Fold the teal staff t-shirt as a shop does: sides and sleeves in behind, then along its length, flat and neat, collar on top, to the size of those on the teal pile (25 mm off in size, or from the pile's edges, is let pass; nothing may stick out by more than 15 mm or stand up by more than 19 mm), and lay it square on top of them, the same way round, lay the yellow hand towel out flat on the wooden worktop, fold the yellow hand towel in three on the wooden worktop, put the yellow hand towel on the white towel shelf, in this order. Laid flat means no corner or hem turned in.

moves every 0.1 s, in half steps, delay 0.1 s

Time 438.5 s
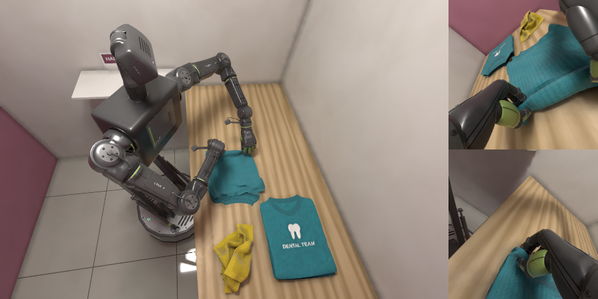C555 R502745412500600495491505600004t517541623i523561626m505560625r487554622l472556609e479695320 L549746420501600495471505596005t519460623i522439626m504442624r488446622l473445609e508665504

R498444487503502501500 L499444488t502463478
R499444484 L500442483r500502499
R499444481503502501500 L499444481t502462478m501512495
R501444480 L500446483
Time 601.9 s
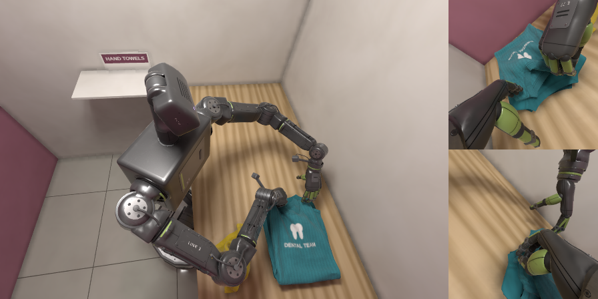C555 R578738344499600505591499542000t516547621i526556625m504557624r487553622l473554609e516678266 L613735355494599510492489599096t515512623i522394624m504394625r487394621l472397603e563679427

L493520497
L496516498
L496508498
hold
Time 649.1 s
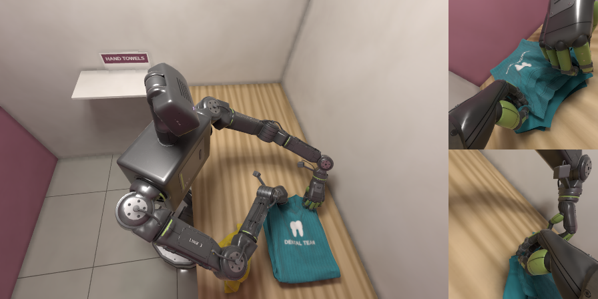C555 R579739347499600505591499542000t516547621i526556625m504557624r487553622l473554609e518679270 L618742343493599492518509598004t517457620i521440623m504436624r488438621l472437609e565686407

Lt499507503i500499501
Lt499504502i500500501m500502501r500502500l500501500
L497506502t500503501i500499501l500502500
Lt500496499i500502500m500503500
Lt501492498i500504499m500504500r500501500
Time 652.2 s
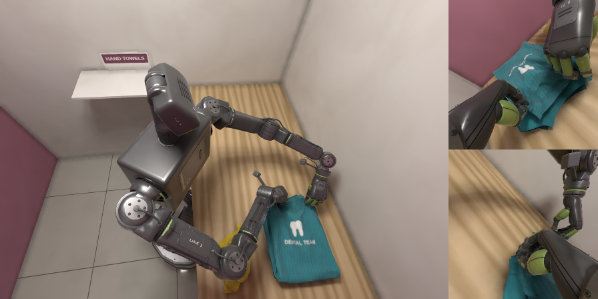C555 R579739347499600505591499542000t516547621i526556625m504557624r487553622l473554609e518679270 L620736344493599492518509598000t515452620i521441626m505444624r488449621l472447609e566683408

L513488501
L518496505
L518500505
L515502504
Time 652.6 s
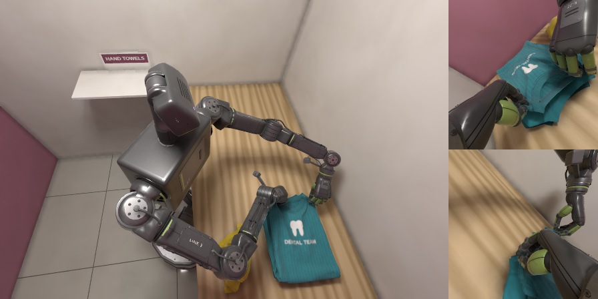C555 R580740347499600505591499542000t516547621i526556625m504557624r487553622l473554609e518679270 L624735345493599492518509598000t515452620i521441626m505444624r488449621l472447609e568681404

L508506504
L502510503
L498512501
L497514502
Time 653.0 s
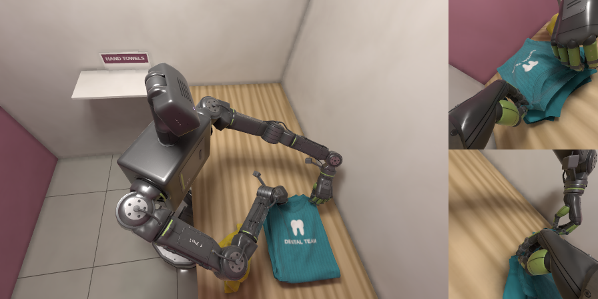C555 R580739347499600505591499542000t516547621i526556625m504557624r487553622l473554609e518679270 L626738346493599492518509598000t515452620i521441626m505444624r488449621l472447609e569680400

L496514501
L496510501
L496504501
L496500501
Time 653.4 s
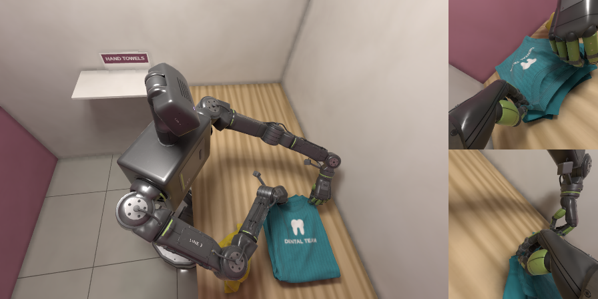C555 R579739347499600505591499542000t516547621i526556625m504557624r487553622l473554609e518679270 L626741346493599492518509598000t515452620i521441626m505444624r488449621l472447609e568681399

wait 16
R497500499
R497502499
R497502499
R497502499
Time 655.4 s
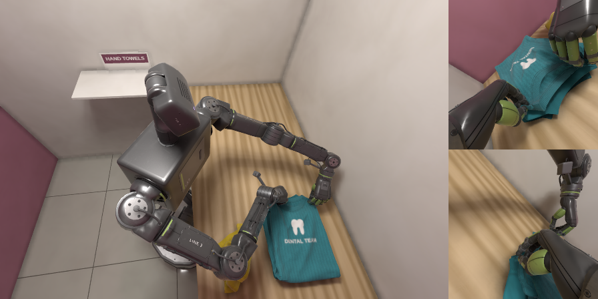C555 R580740347499600505591499542000t516547621i526556625m504557624r487553622l473554609e518679270 L626741346493599492518509598000t515452620i521441626m505444624r488449621l472447609e568681399

R497504499
hold
R497502499
hold
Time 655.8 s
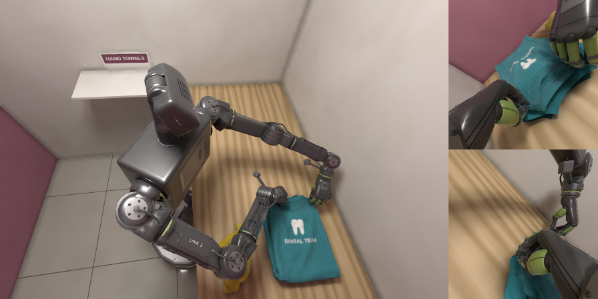C555 R580741347499600505591499542000t516547621i526556625m504556624r487553622l473554609e518680270 L626741346493599492518509598000t515452620i521441626m505444624r488449621l472447609e568681399

hold
R496500498t504529482i494481491m500490496
R493496497t502516492i495487495m500494498r500502500l500503500
R493492497t500495501i496499499m500502500r500507500l500507500
R492492496t499486503i497504501m501504501r500509500
R492494496t501481503i497508501m501507501r500509500l499509500
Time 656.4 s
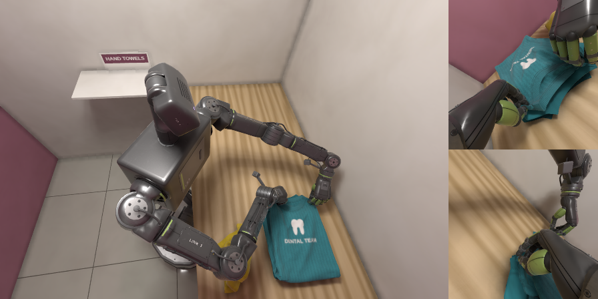C555 R579740347499600505591499542000t514545622i523557625m504558625r487556622l473558609e517679269 L626741346493599492518509598000t515452620i521441626m505444624r488449621l472447609e568681399

R492496496t501483503i497509501m500507501l500506500
R493498497t500490501i498507500m500506500r500505500l500507500
R492498498t500497500i500503500
R491498497t500498500i501503500m500504500r500505500l500505500
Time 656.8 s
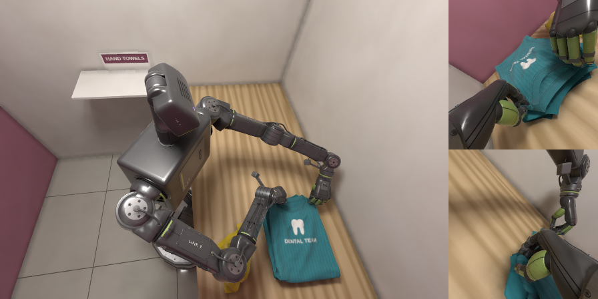C555 R578740346499600505591499542023t515527625i520565625m504565625r487564622l472567609e517679268 L626741346493599492518509598000t515452620i521441626m505444624r488449621l472447609e568681399

R492498496t500498500
R492498496t500496500i500505500m500504500r500505500l500505500
R492498498m500503500
R492498498t500495500i500505500m500505500r500505500l500505500
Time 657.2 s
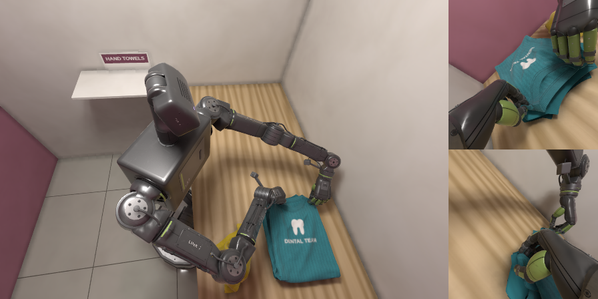C555 R576740345499600505591499542031t515524625i521570626m504570625r487570622l472573609e516680267 L626741346493599492518509598000t515452620i521441626m505444624r488449621l472447609e568681399

R492498498
R492498496t500495500i500505500m500505500r500505500l500505500
R492498496t500496500i500503500
R493498497t500496500i500504500m500503500r500504500l500504500
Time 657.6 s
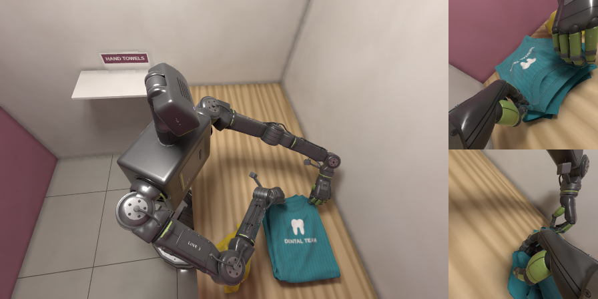C555 R575740345499600505591499542040t515520625i521574626m504575625r487575622l472577609e516680266 L626741346493599492518509598000t515452620i521441626m505444624r488449621l472447609e568681399

R493496497t500497500m500502500
hold
hold
R497498499
